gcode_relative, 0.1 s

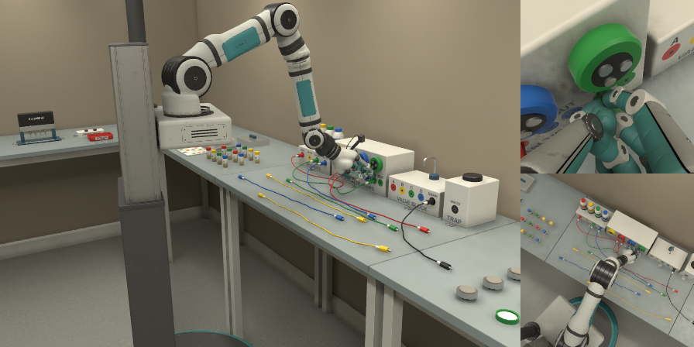R 692 100 65, 78 -11 -61, -62 -29 -73, 20, tips 0 31 93, 9 -5 147, -4 -9 128, 7 -13 110, -9 -6 147. Base. Camera -125 -1477 578, 25 93 -27, 96 -27 -3

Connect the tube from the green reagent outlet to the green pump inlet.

G91 G1 X-3.5 Y-0.8 Z0.8 A-0.6 B2.8 C0.0 S24.3
